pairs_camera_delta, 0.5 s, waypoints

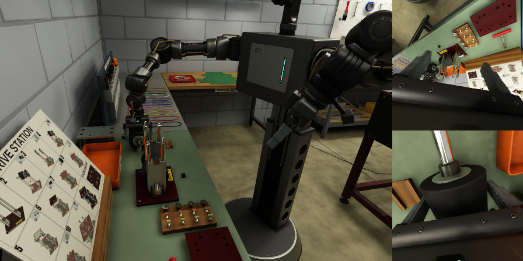R -293 40 1230, -4 90 43, -97 6 -23, 110. L 214 12 622, -44 67 60, -54 34 -77, 100. Camera 1394, 4 -90 -43

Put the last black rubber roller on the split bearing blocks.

R: position x=+0 y=+0 z=+0 rotation rx=-0.3 ry=+0.4 rz=+0.2 grip=-24 | L: position x=+0 y=+0 z=+0
